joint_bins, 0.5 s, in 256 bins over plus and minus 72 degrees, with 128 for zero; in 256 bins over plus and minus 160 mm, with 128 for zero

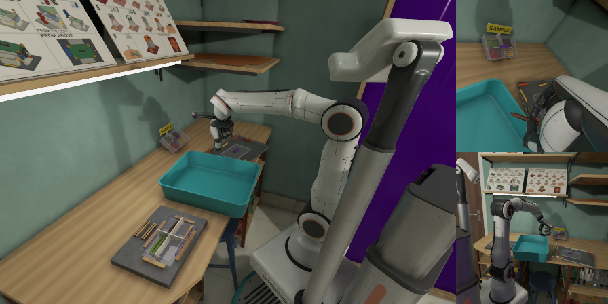R joints -17 -3 104 -49 69 40, 585 78 152, -5 1 -100, 85 -52 -5, 0, tips 24 54 154, 26 78 156, 9 64 89, -14 60 80, -31 59 72. Torso joints 316. Base. Camera -177 585 652, 69 -52 -49, -58 -81 4

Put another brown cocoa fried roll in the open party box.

95 122 132 119 137 107 0 128 128 128 128 128 128 128 128 128 128 128 128 128 128 128 128 128 128 128
